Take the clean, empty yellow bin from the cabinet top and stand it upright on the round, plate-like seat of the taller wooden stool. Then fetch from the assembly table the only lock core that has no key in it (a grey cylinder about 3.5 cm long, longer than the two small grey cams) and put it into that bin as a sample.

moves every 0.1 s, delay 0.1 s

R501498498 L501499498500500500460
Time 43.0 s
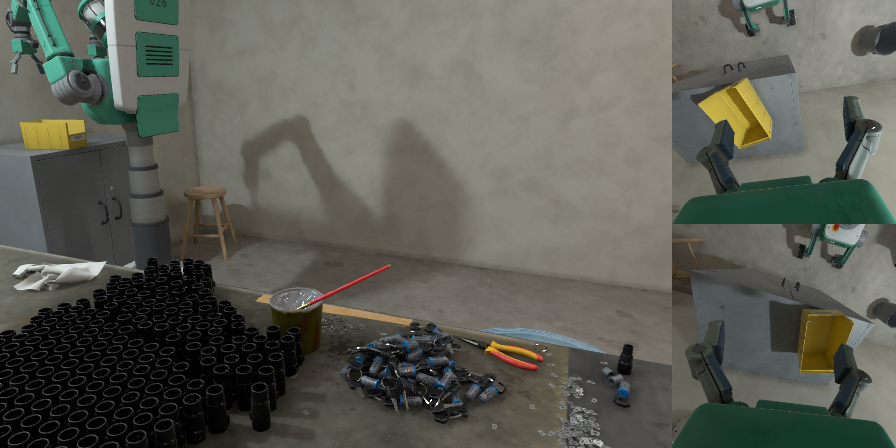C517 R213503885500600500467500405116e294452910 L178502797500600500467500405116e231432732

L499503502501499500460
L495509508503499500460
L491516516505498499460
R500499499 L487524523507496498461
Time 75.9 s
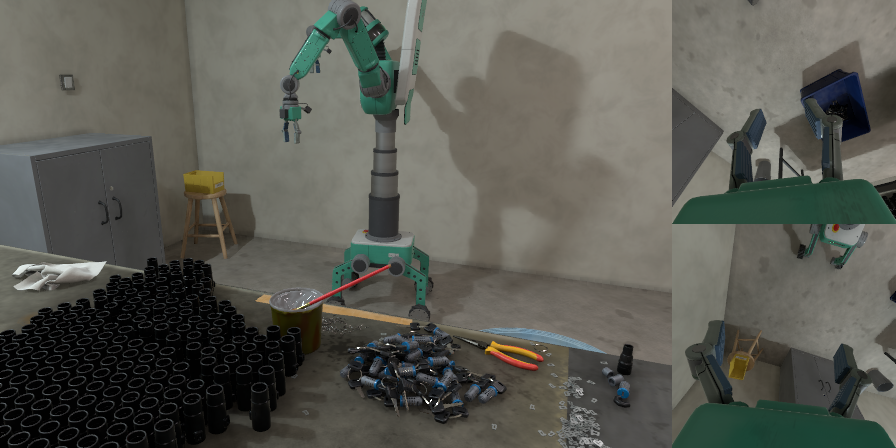C517 R472502981500600500479500402116e550452999 L459567754500600501574501433050e514447759

B433521538
B435521537
B439520535
B441519533
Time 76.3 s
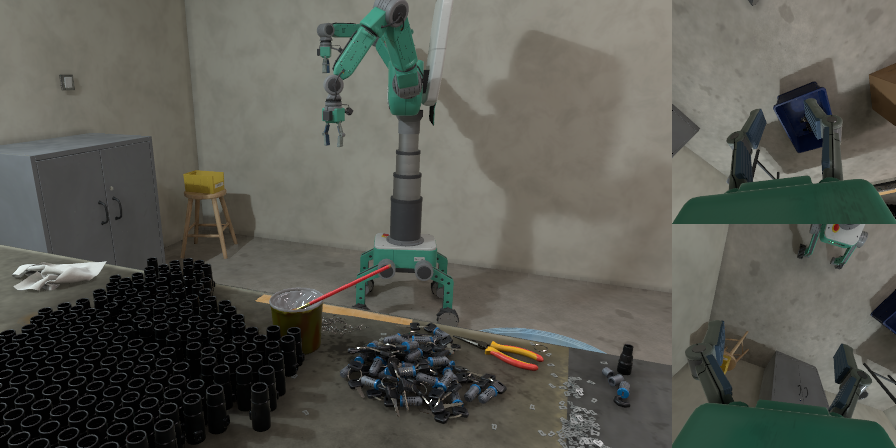C517 R488503956500600500490500401116e562452999 L502567729500600501581501442050e555446739

B445518531
B450516529
B455515526
B460513522
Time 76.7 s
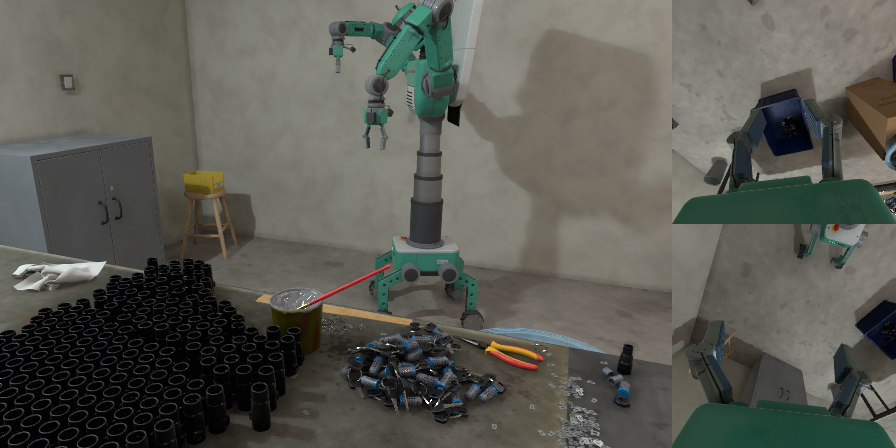C517 R504502935500600500500500400116e573452986 L539567711500600501587501450050e591446727

B467511519
B473509516
B478508512
B485505509
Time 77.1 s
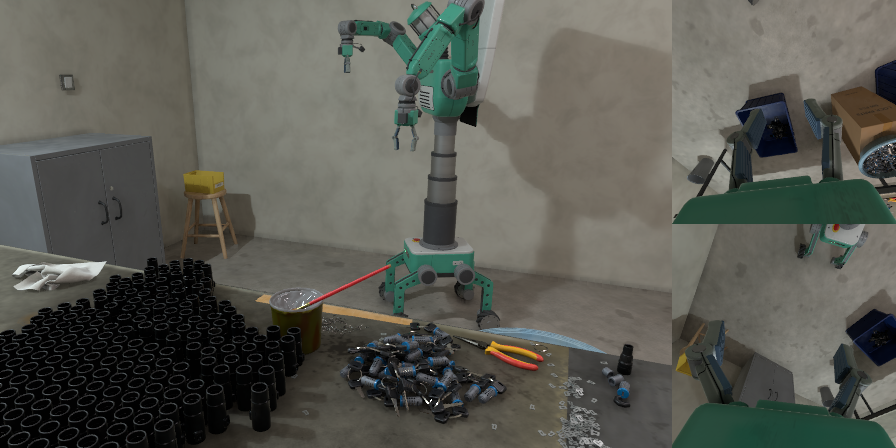C517 R515502924500600500506500400116e580452978 L563567701500600501589501455050e614446720

B492503505
hold
hold
hold
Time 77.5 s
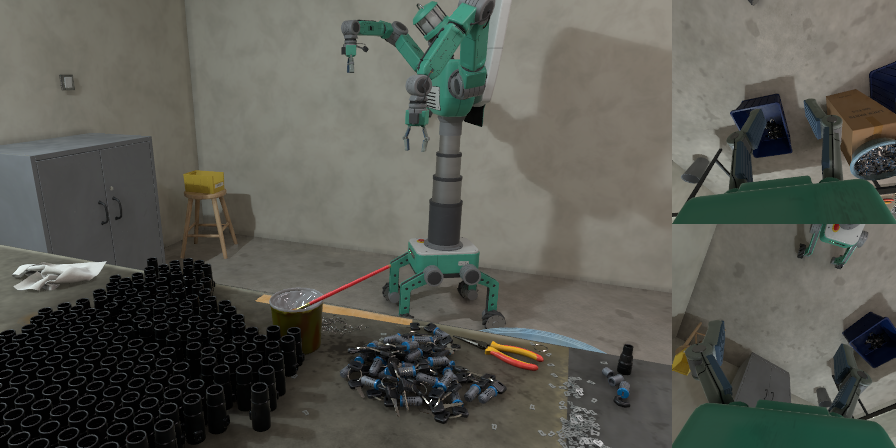C517 R518503920500600500507500400116e583452976 L570567699500600500590501457050e621446719

hold
hold
hold
hold
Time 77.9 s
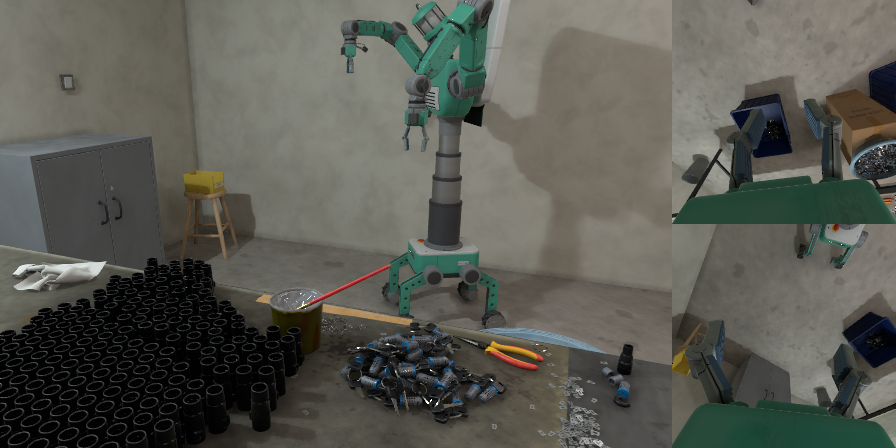C517 R518503921500600500507500400116e582452976 L570566699500600500590500457050e621446719

hold
hold
hold
B500502500
B499507500
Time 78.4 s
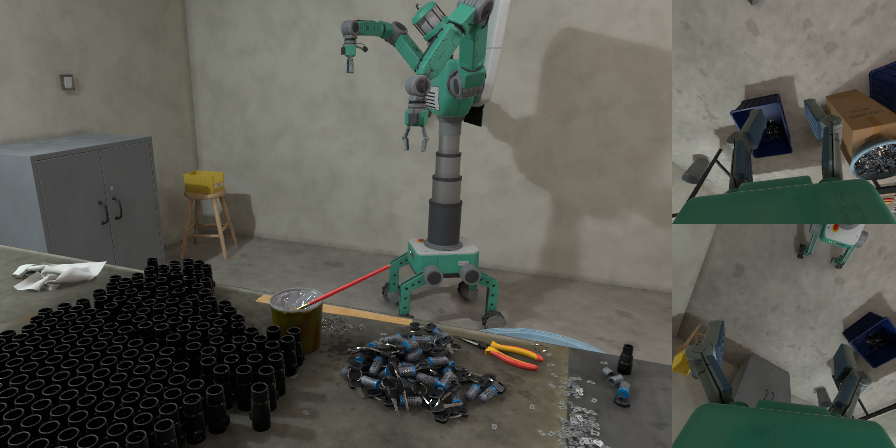C517 R518503920500600500507500400116e582452976 L570567699500600500590500457050e621447719

B499513499
B499518499
B498524499
B498529498
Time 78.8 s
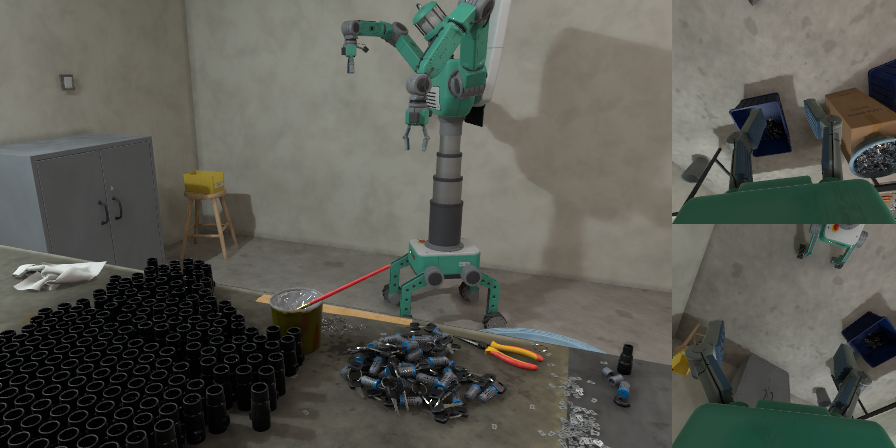C517 R518503917500600499507499400116e583452971 L570566696500600500590500457050e621447714

B498534497
B497538498
B496542498
B496547497
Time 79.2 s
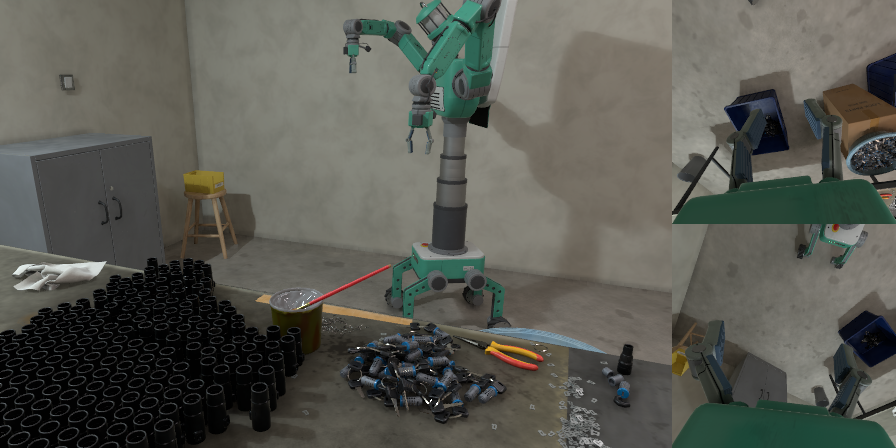C517 R521503903500600500506500400116e586451956 L571566681500600500590500456050e622447699

B496552497
B496556497
B496559496
B496562496
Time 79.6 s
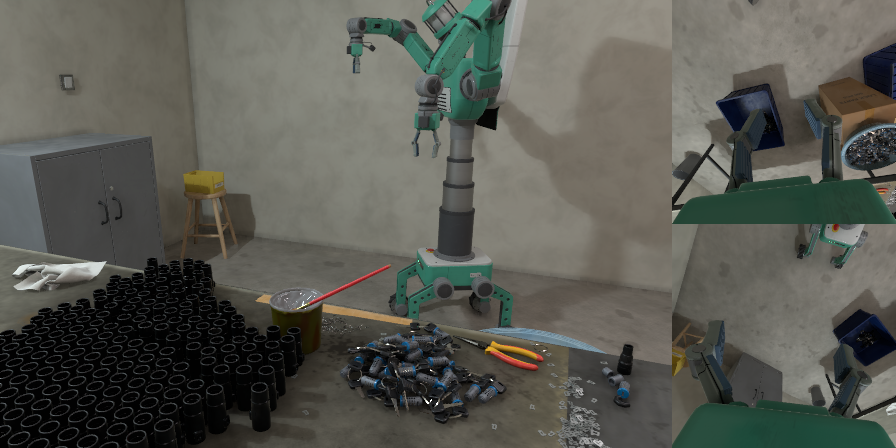C517 R525503882500600500506500400116e590452935 L573566660500600500589500455050e624447678

B495564496
B495567496
B495569496
B495571496
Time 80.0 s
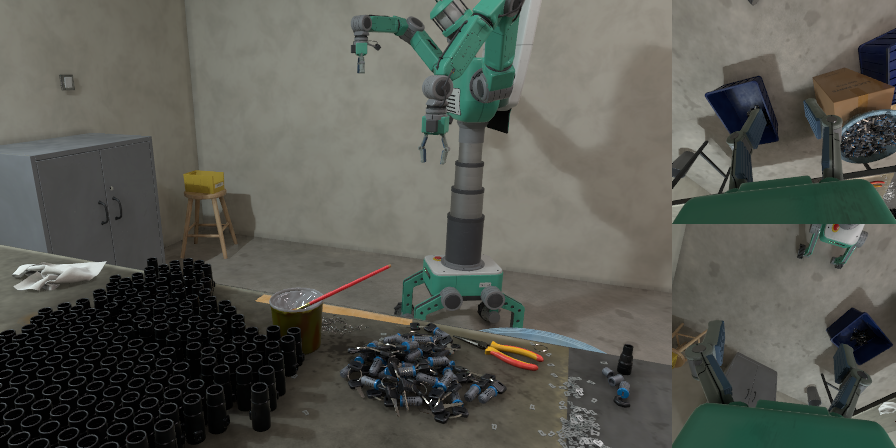C517 R529503855500600500504500400116e595452908 L575566633500600500589500454050e626447650

B494573496
B494574495
B495574495
B495574496
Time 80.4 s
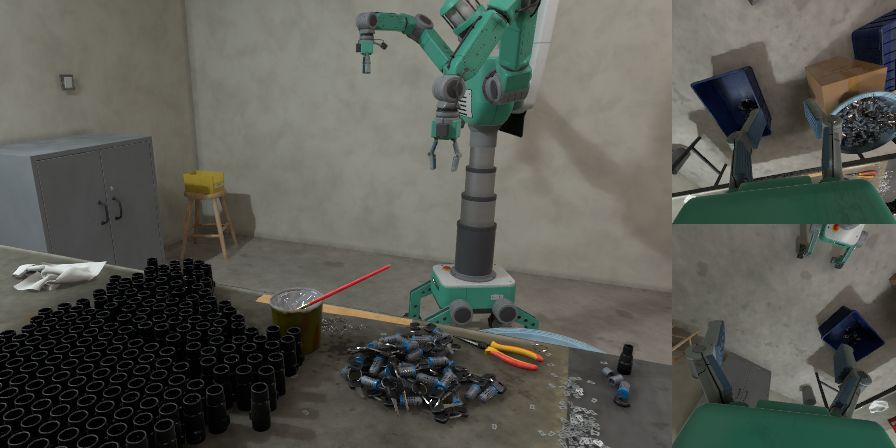C517 R534503826500600500503500400116e601452877 L576566602500600500588500453050e628447619

B494574496
B494573496
B495572496
B495572495
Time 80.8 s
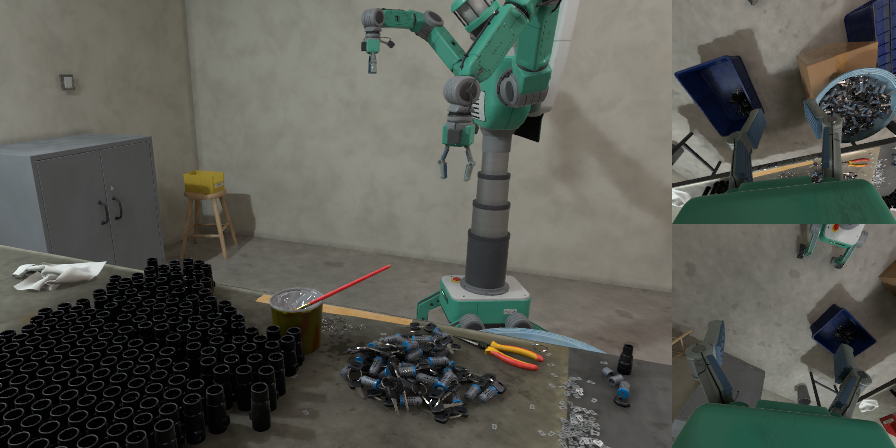C517 R538503795500600500502500400116e606452846 L578567571500600500588500452050e630447587

B495569495
B495566496
B495564497
B495561497
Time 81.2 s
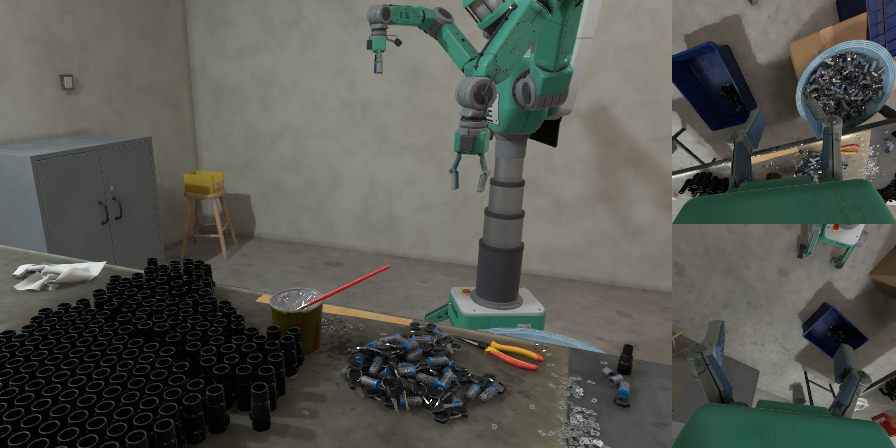C517 R541503765500600500500500400116e610452817 L578567541500600501587500451050e630447557

B496558496
B496554496
B496550497
B497546498
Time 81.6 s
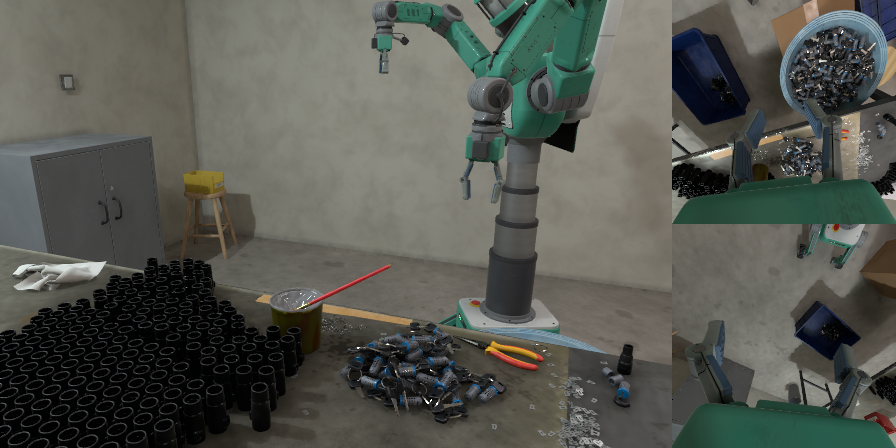C517 R544503741500600500499500400116e613452792 L579567516500600501586500450050e631446532

B497541498
B497537498
B497532498
B498527498
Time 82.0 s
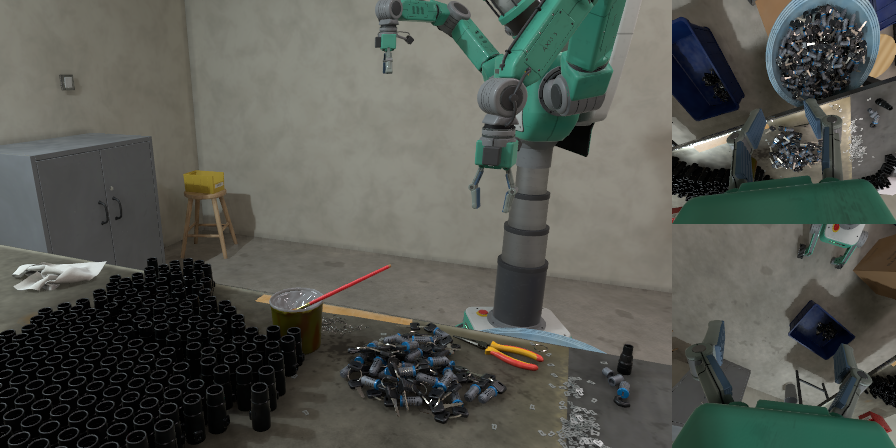C517 R546503723500600500499500400116e616452774 L579567498500600501586500449050e631446514

B499521498
B499516499
B499511500
hold
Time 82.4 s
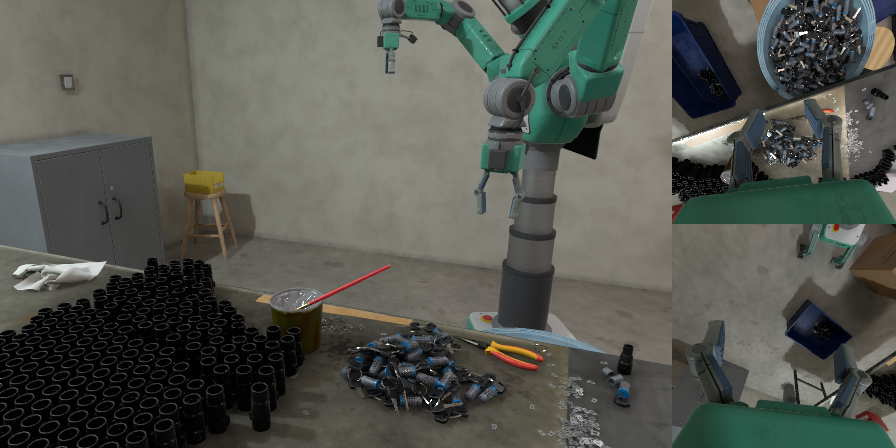C517 R547503714500600500498500400116e617452764 L579567489500600501586500449050e631446505

hold
hold
hold
hold
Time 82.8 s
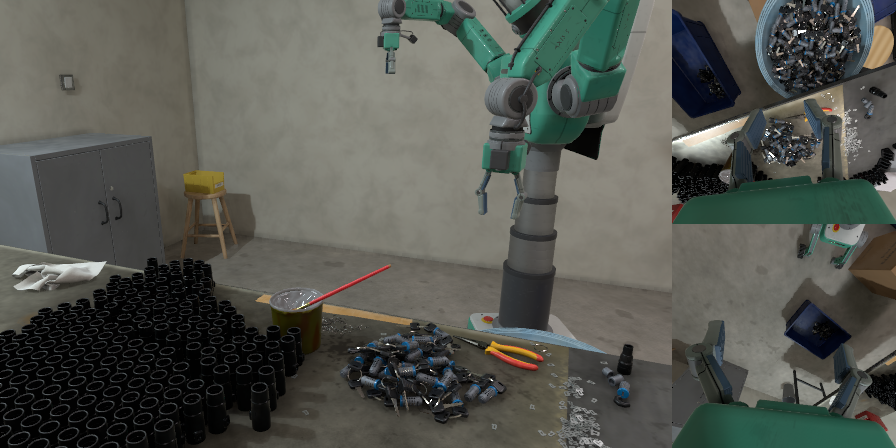C517 R547503714500600500498500400116e617452763 L579566488500600500586500449050e631446504

hold
hold
hold
hold
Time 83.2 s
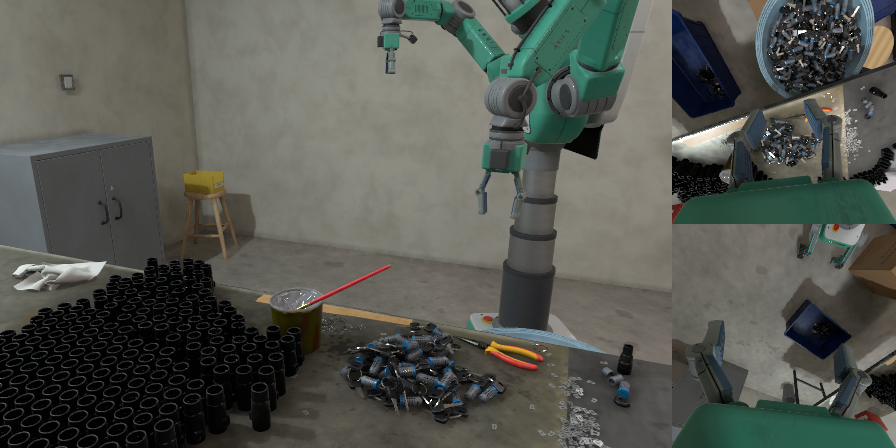C517 R547503713500600500498500400116e617452763 L579567488500600500586500449050e631447503

hold
L502499500500500500480
L505502493e496502499
L509507483e494504498
L513512473e492507495
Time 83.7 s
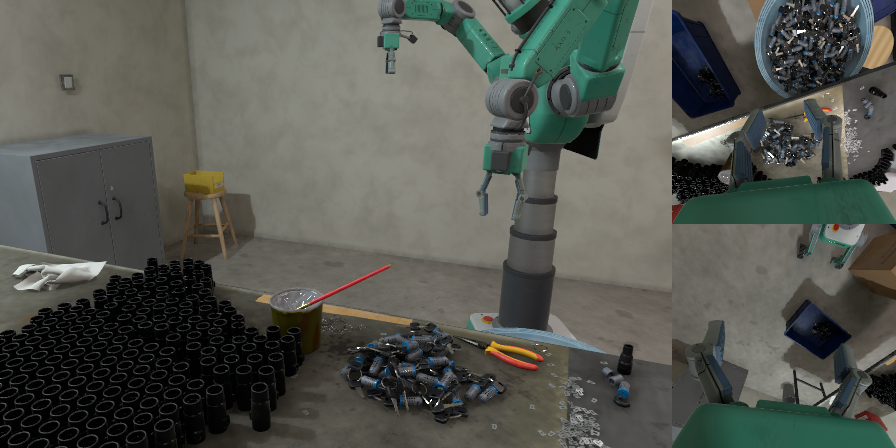C517 R547503713500600500498500400116e617452762 L580567487500600501586500449048e631447503

L517516465500501500500e491511492
L519517460e490513490
L520518459e491516488
L520518459e491518487
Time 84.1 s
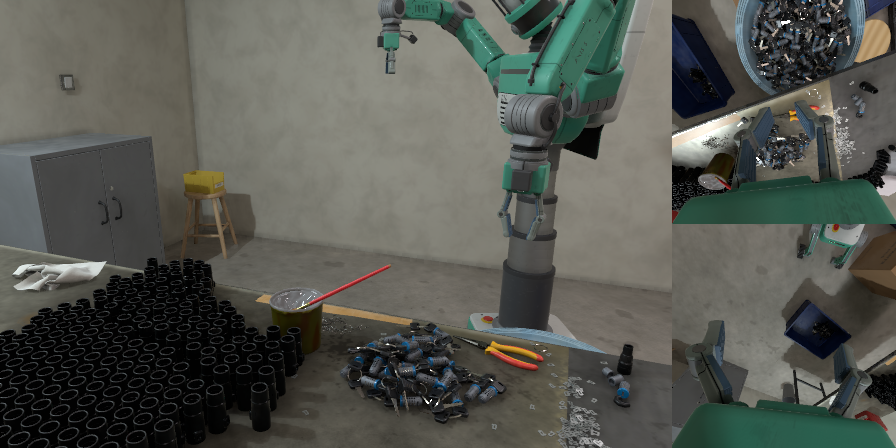C517 R547503713500600500498500400116e617452763 L586574472500600501585501448030e628451499

L520518459499501500500e491520486
L520517459e493522485
L520517459e499524482
L519518459e501527481
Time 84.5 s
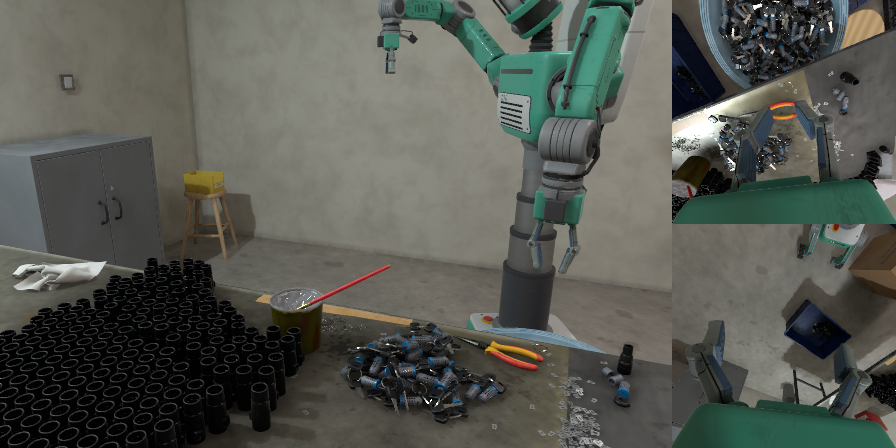C517 R547503713500600500498500400116e617452763 L594583454500600501585500447030e626460493

L519518459499501500500e503529481
L520518460e502530482
L520517460e504532482
L519517461
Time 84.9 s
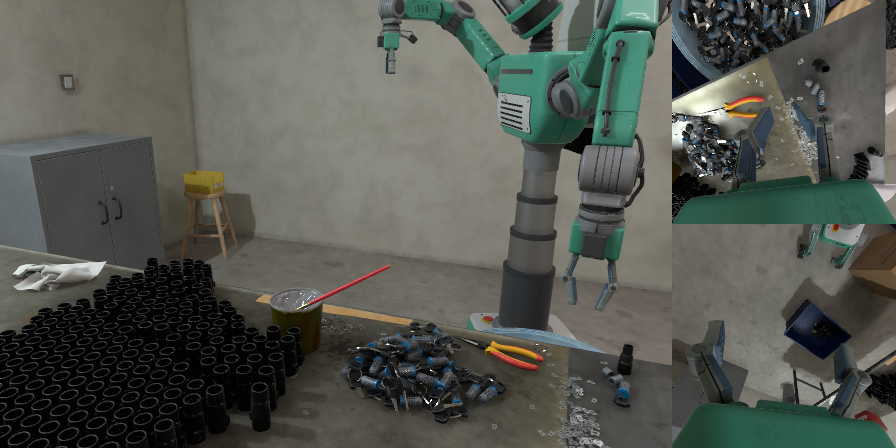C517 R547503713500600500498500400116e617452763 L603592435500600501584500446030e628472484

L518516463499501500500
L514512471
L511508480
L506503490
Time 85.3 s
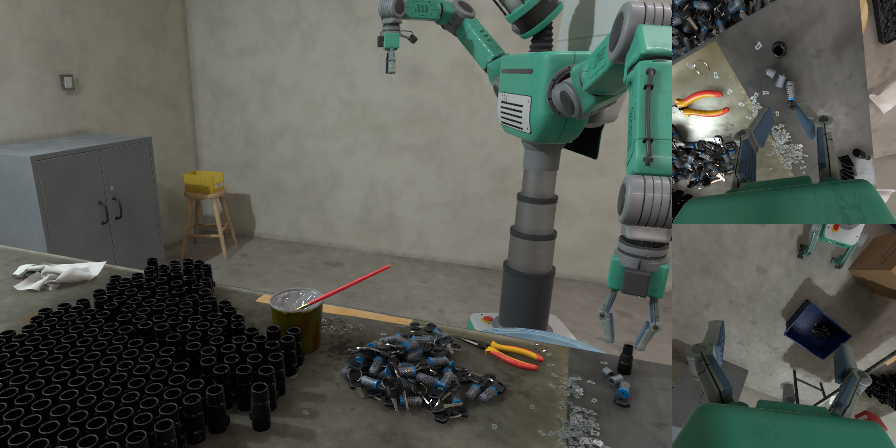C517 R547503713500600500498500400116e617452763 L610599420500600501584500446030e632486477

hold
hold
hold
L500507502500501501500
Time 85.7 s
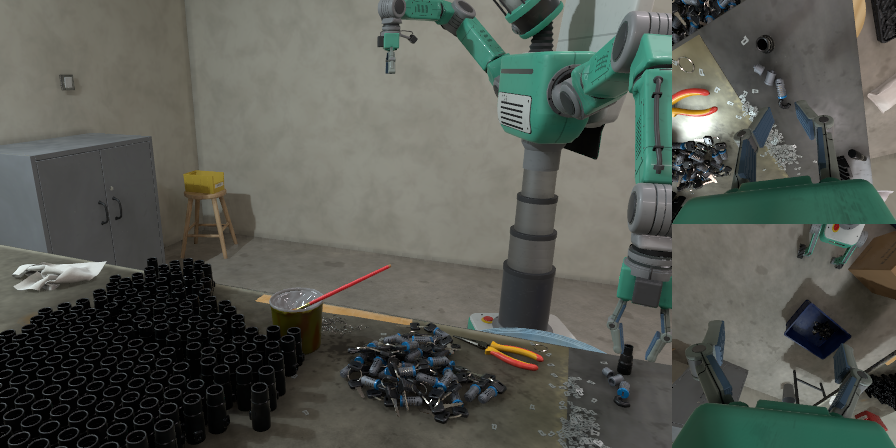C517 R547503713500600500498500400116e617452763 L611601417500600500584500446030e633489476

L499517502500503501500
L500526502500503500500
L500528502499502500500
L500524502499501500500
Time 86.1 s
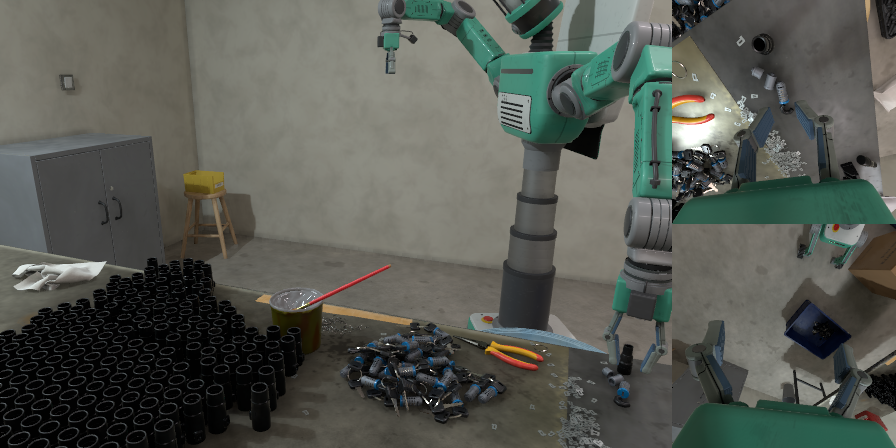C517 R547503713500600500498500400116e617452763 L611608417500600501582500443030e633495475

L500517502
L501512501
L501509501
L501504501
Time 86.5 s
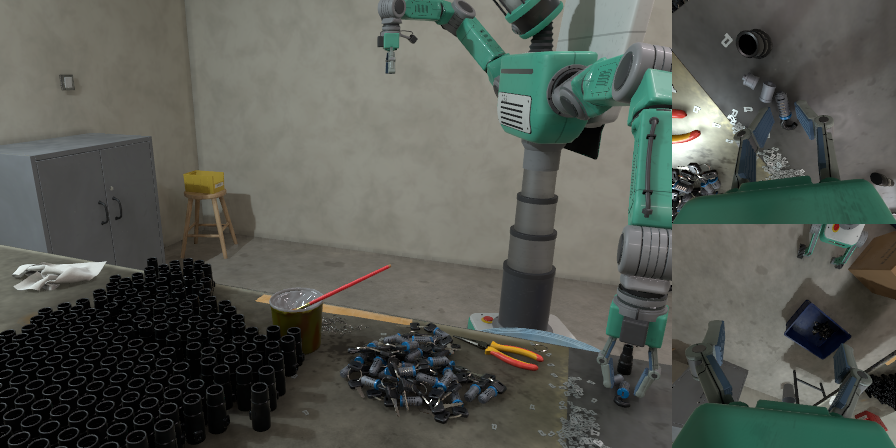C517 R547503713500600500498500400116e617452763 L610617417500600500582500442030e635503473

hold
hold
hold
hold
L501497502500500500479
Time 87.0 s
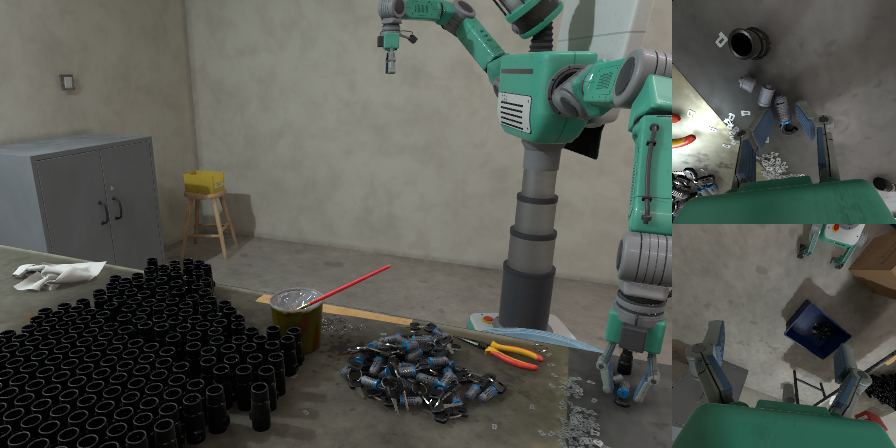C517 R547503713500600500498500400116e617452763 L610619417500600500582500442030e635505473

hold
hold
hold
hold
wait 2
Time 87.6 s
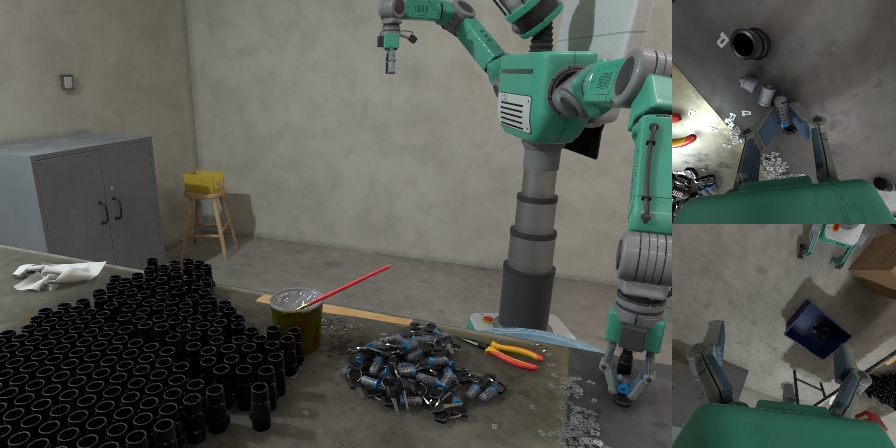C517 R547503713500600500498500400116e617452763 L610619417500600500582500442012e635504473

hold
L501496501
L501488501
L501478501
L501466502
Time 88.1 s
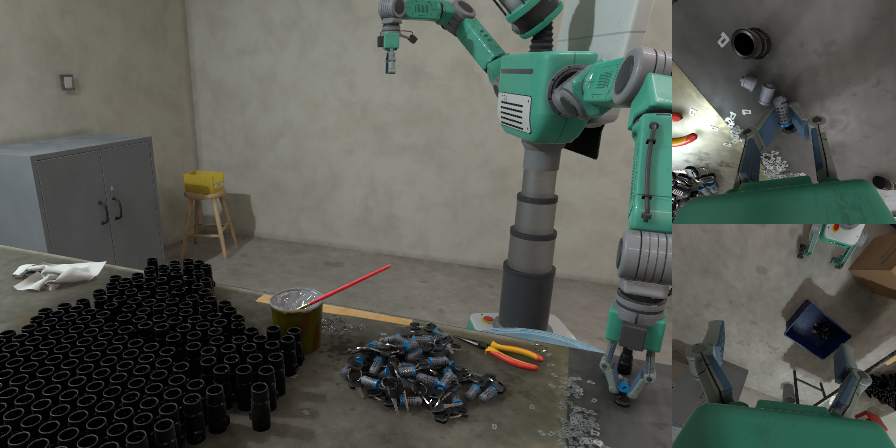C517 R547503713500600500498500400116e617452763 L610618417500600500582500442012e634503473

L501459503
L499456506
L497458512
L492463523e486463517
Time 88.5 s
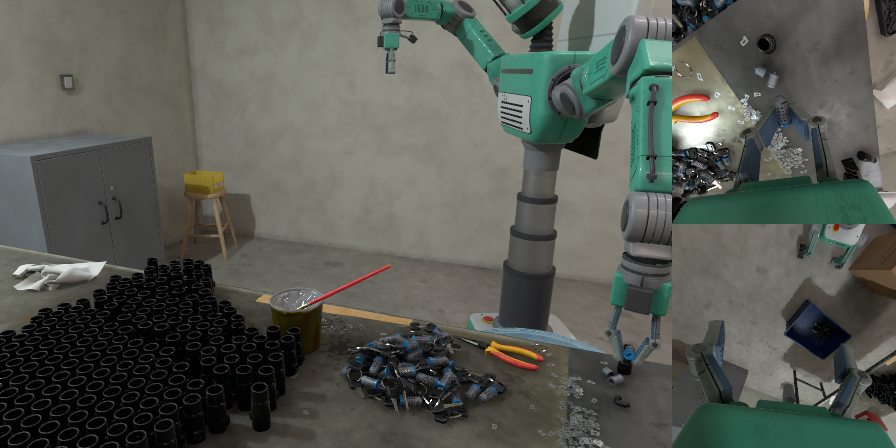C517 R547503713500600500498500400116e617452763 L610602418500600500582500442012e632489476

L487468533
L483474540
L482478543
L482481544
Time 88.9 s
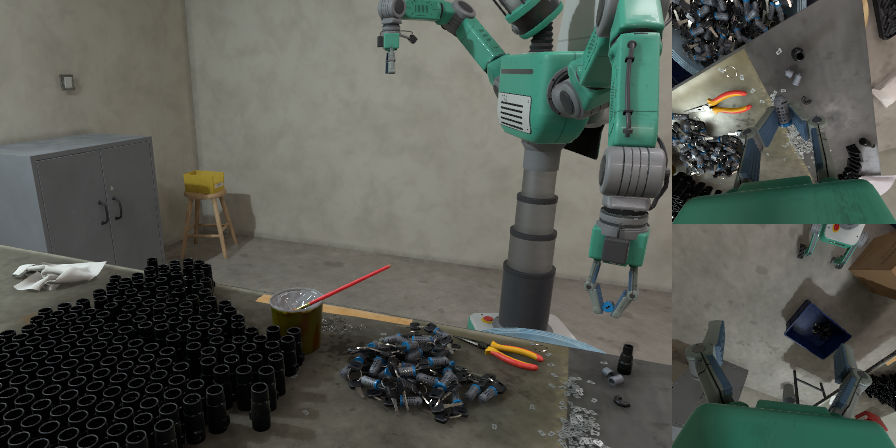C517 R547503713500600500498500400116e617452763 L604589431500600499582500442012e626472485

L481481545
L481481545
L481481544
L481481544
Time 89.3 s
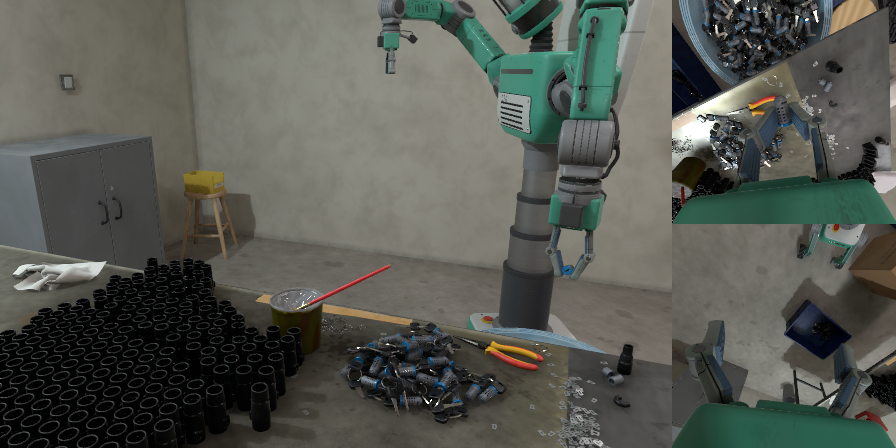C517 R547503713500600500498500400116e617452763 L596581450500600499582499442012e620459496

L481481544
L481481544
L482481544
L482481543
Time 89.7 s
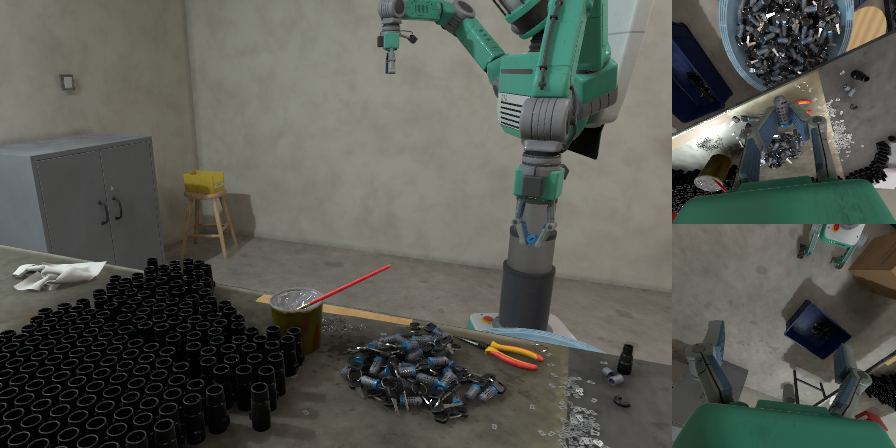C517 R547503713500600500498500400116e617452763 L587574469500600499582499442012e614449509

L483482541
L487486533
L491490523
L496494511
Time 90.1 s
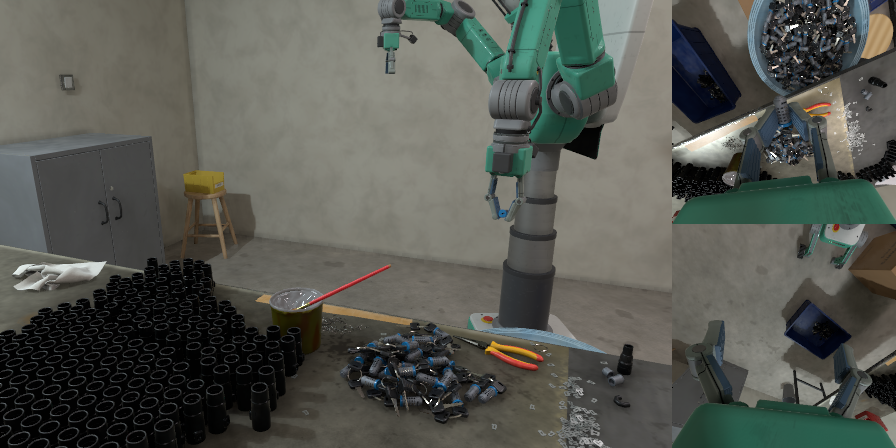C517 R547503713500600500498500400116e617452763 L579567486500600499582499442012e610442522

hold
hold
L501499500
hold
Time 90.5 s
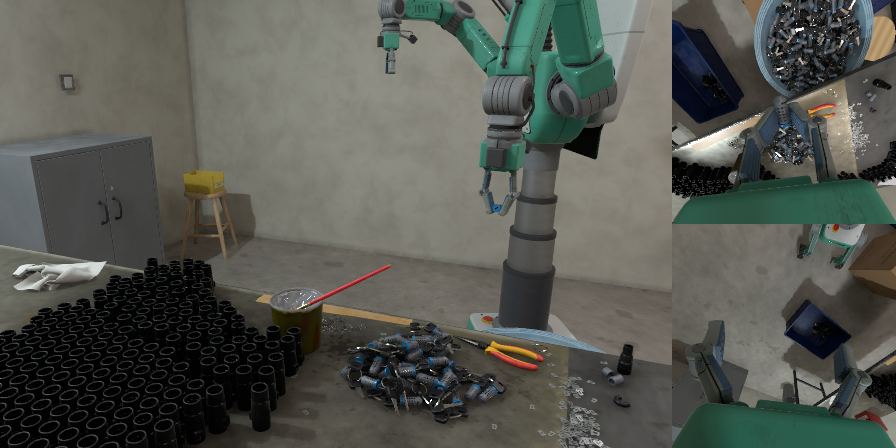C517 R547503713500600500498500400116e617452762 L578566488500600500582500442012e610441524

hold
hold
hold
B502500498
B506498492
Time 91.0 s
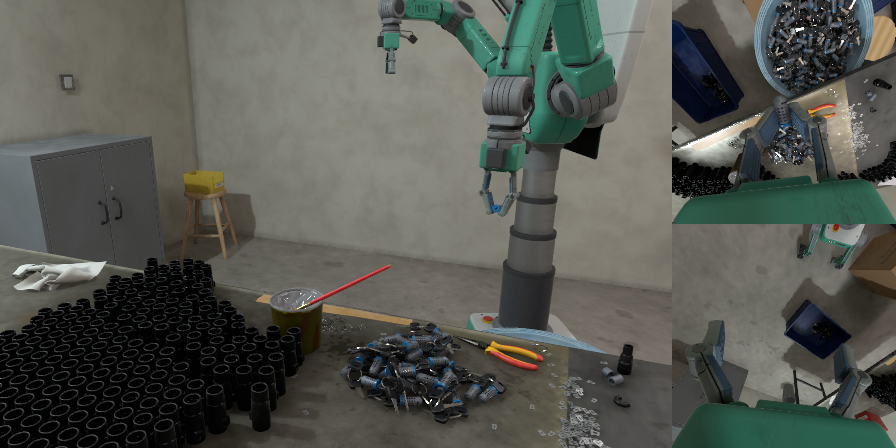C517 R547503713500600500498500400116e617452763 L578566488500600500582500442012e610441524

B513495484
L499498502 B520491475
B527488467
B534485458
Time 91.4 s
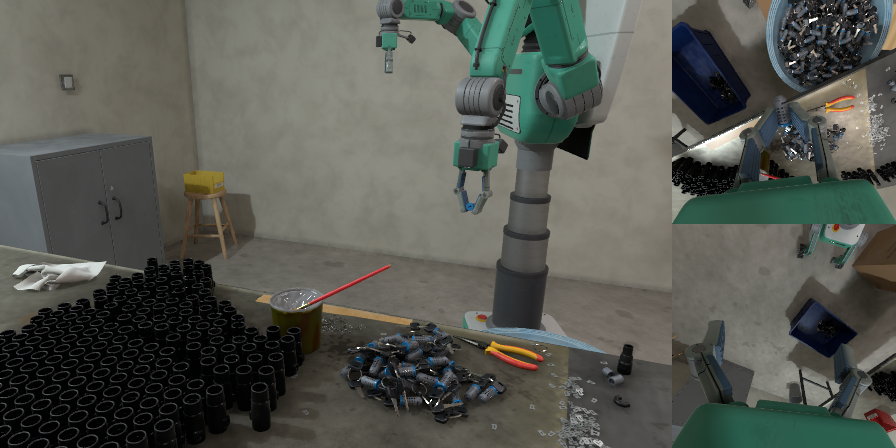C517 R546502722500600500492500400116e617452766 L563566495500600501578500438012e600441529

B540483451
B545480444
B549478437
B553476432
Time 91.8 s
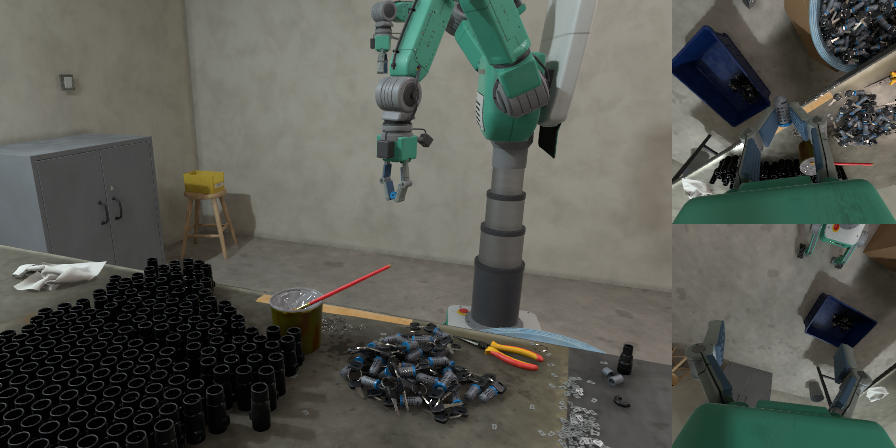C517 R543503748500600500477500403116e621452780 L525566521500600500567500426012e569441547

B557474428
B560472424
B562471421
B563470419
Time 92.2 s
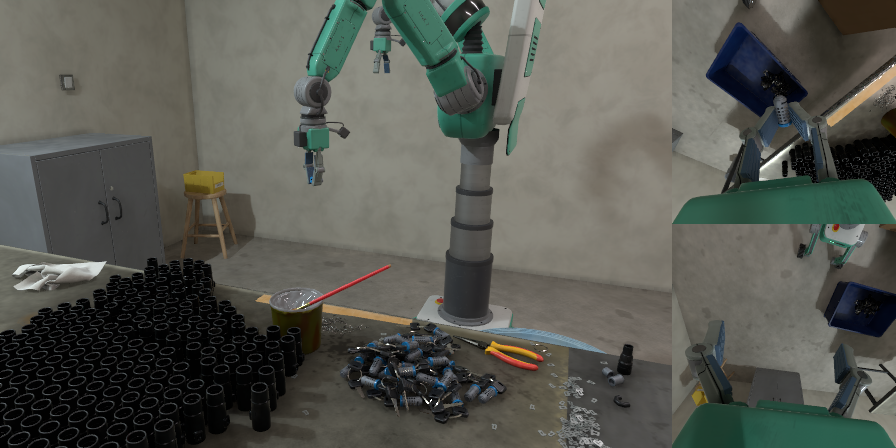C517 R546503783500600500456500410116e630452797 L479566566501600500550500413012e528441581

B564469417
B564469418
B563471420
L502498499 B563471420
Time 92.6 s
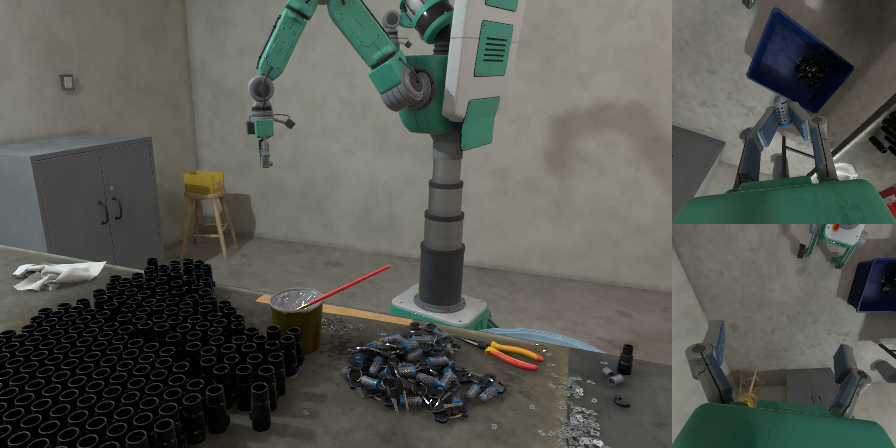C517 R560503822500600500435500424116e644452814 L441566628500600500527500404012e493441630

B559472424
B556474428
B553476433
B549478438
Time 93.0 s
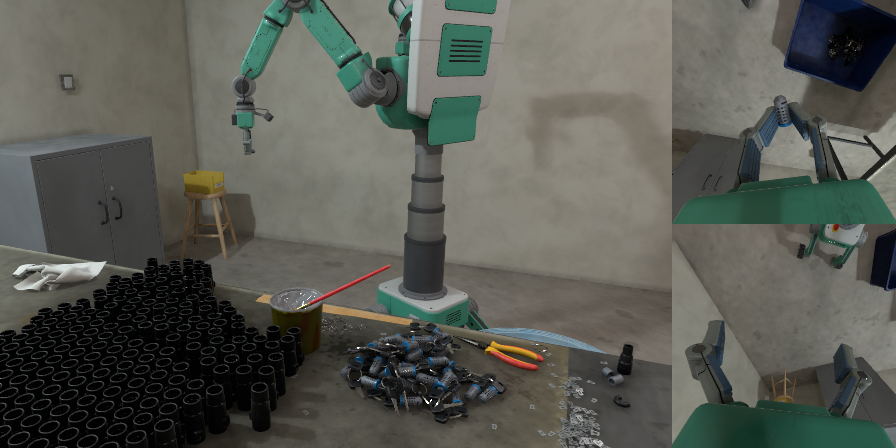C517 R580503853500600500420500440116e660452826 L421566691500600499504499400012e471441682

R501498498 B544480444
B538483451
B532486459
B527489467
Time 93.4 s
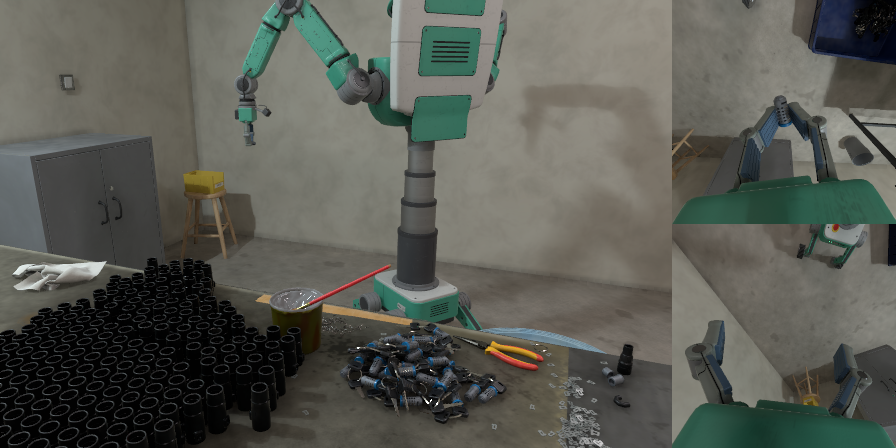C517 R599503871500600500411500454116e674452832 L415566738500600499488499401012e462441722

B520492475
B513495483
hold
B502500498
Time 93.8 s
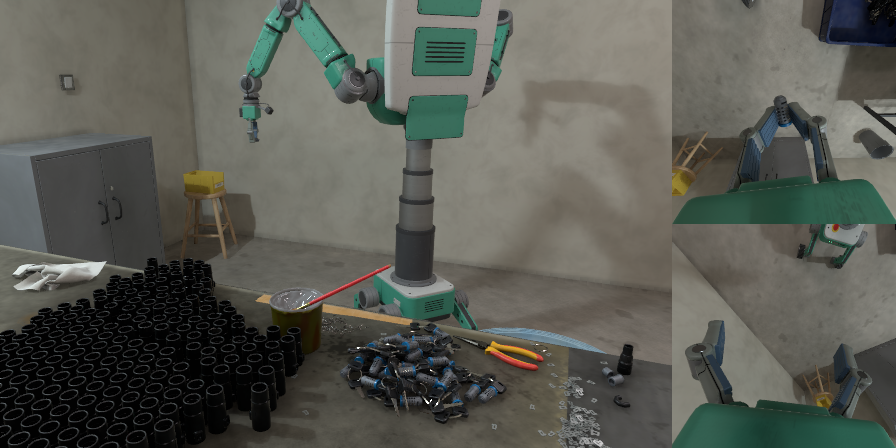C517 R608503879500600499408500460116e681452835 L415566757500600499481499402012e461441742

B503503499
B506505497
B509508496
B513510495
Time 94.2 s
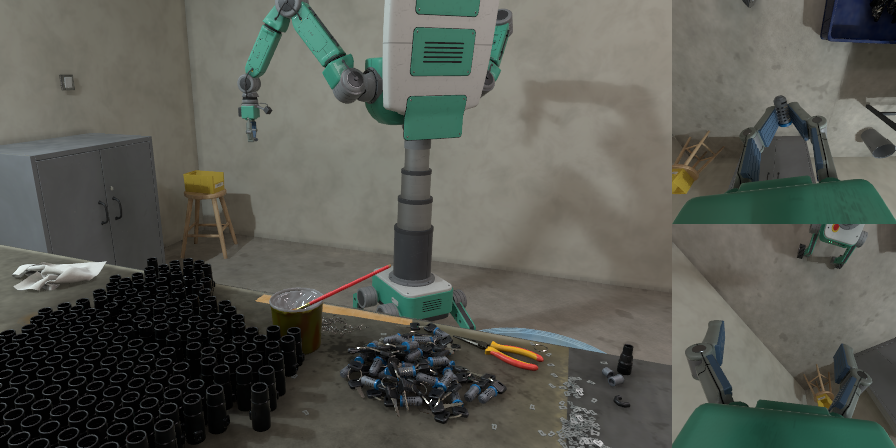C517 R606503879500600500408500461116e679452835 L413566759500600500481500402012e459441744

B516512493
B519514491
B522517490
B525519489
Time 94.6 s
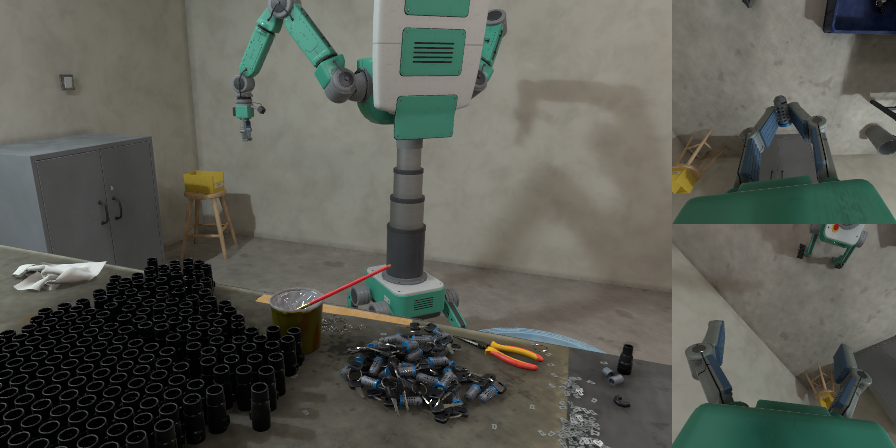C517 R601503883500600500407500463116e674452837 L406566767500600500478500402012e452441751

B528521487
B531523486
B533526485
B535527483
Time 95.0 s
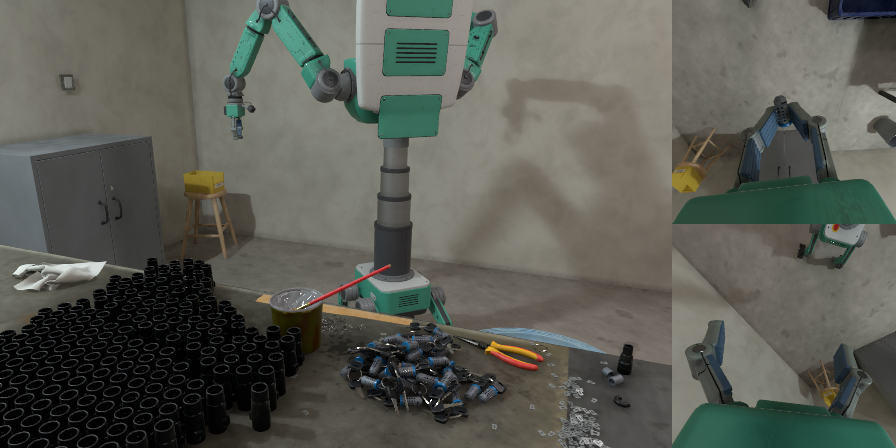C517 R593503890500600500406500467116e665452841 L393566782500600500475500403012e439441763

B538529482
B541531482
B543532481
B545534479
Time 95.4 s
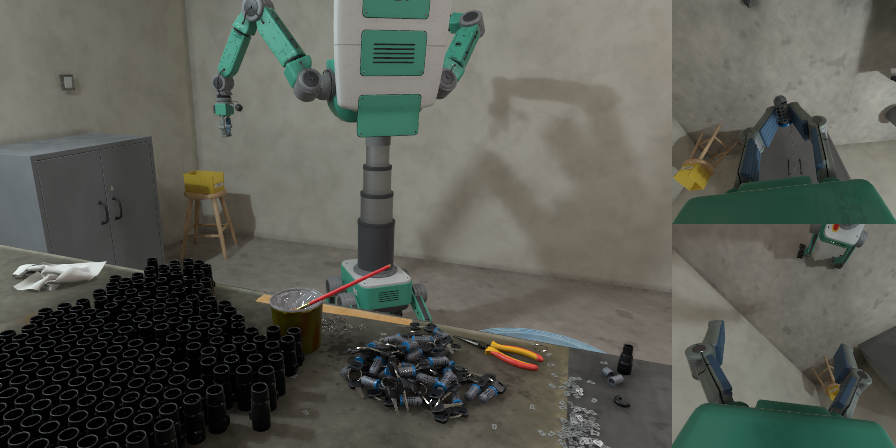C517 R583503899500600500404500472116e652452847 L377566803500600500469500405012e423441781

B547535478
B549537477
B551538477
B552539476
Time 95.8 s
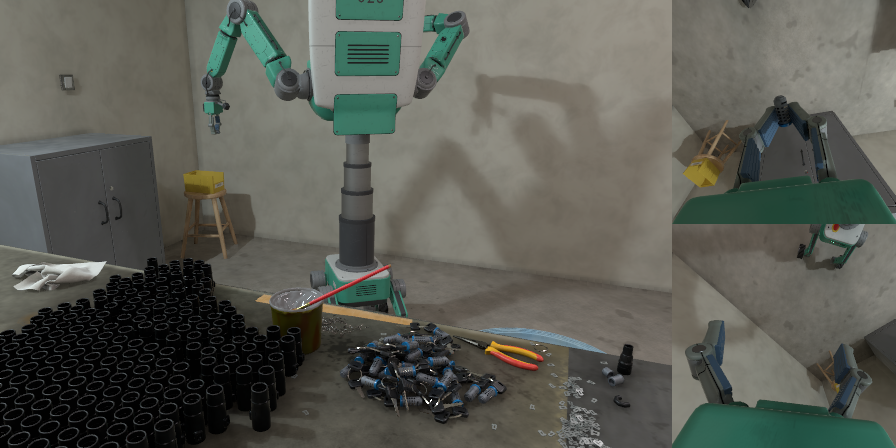C517 R571503912500600500402500479116e636452855 L359566830500600500463500407012e403441804

B554540475
B556542475
B557542474
B558543473
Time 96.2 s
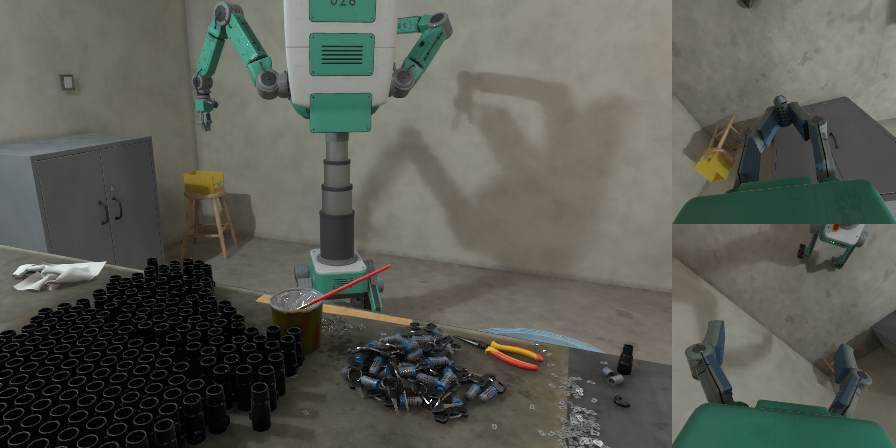C517 R558503928500600500401500486116e619452865 L340566862500600500456500410012e383441832

B559544473
B559544473
B560544473
B561545472
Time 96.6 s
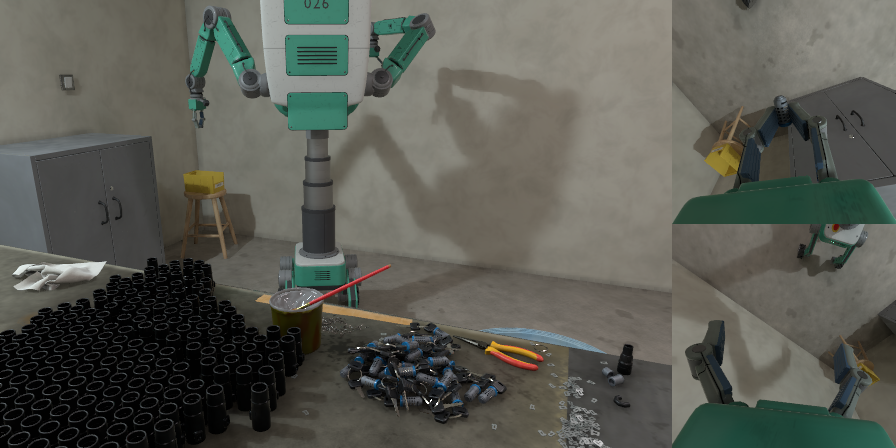C517 R545503945500600500400500494116e602452878 L323566897500600500449500414012e364441864

B561546472
B561546472
B561545472
B560545473
